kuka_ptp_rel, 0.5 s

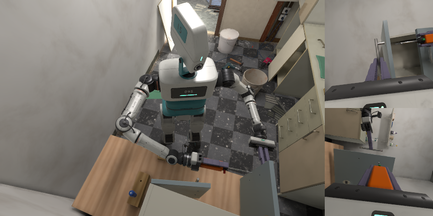R joints 90 26 -108 89 -128 -22 -54, 548 134 324, 24 97 0, 0 0 100, 42. L joints -18 43 10 108 1 18 -135, 537 366 259, 92 -29 26, -30 -95 0, 11. Torso joints 393. Base. Camera 761 -130 1187, -56 -3 -83, 4 100 -6

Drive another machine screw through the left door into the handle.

R: PTP_REL {A1 -0.12, A2 -1.39, A3 0.27, A4 -1.25, A5 0.20, A6 0.25, A7 0.12}
R: GRIP(31.8)
L: PTP_REL {A1 5.67, A2 -0.61, A3 -3.91, A4 -2.25, A5 -1.06, A6 -2.21, A7 -0.16}
L: GRIP(0.0)
